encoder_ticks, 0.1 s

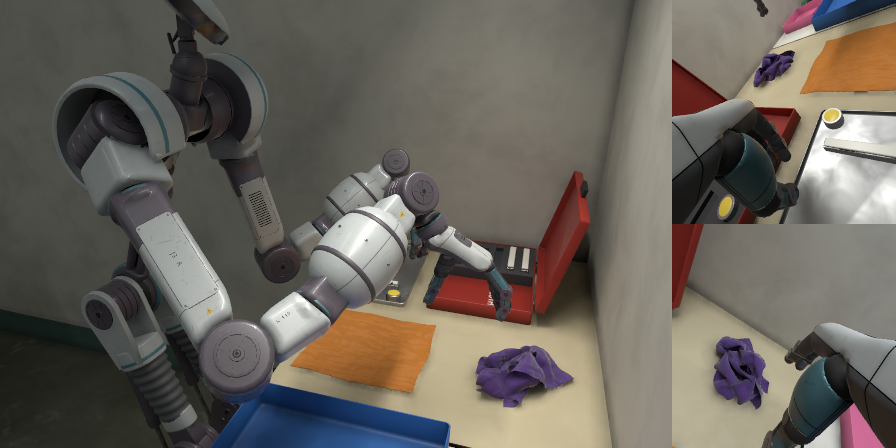R joints 65 25 -51 113 23 -98 55, 695 -16 211, 0 0 -100, 100 0 0, 119, tips 21 -14 152, 30 130 154, 6 130 155. L joints 25 8 40 117 44 -115 -61, 486 445 95, 1 0 -100, -72 69 -1, 32, tips 21 -32 153, 30 -84 154, 5 -85 154. Torso joints 510. Base. Camera 785 -1063 802, -30 87 -38, 94 33 0
2788,2335,1473,3330,2314,932,2671,119,21,-14,152,30,130,154,6,130,155,2337,2142,2506,3381,2551,741,1358,32,21,-32,153,30,-84,154,5,-85,154,510,0,0,2048

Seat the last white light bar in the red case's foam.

2787,2335,1472,3330,2313,933,2672,119,21,-14,152,30,130,154,6,130,155,2291,2183,2467,3385,2652,736,1338,32,22,-31,153,29,-84,154,5,-85,154,511,0,0,2048
